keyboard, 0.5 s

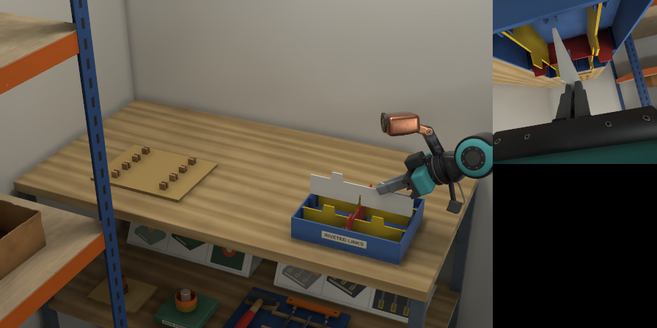R 278 823 1375, -75 54 37, -44 0 -90, 2. Camera 944, -1 48 88, 100 2 0

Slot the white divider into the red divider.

> d1 f11 w2 k1 x2
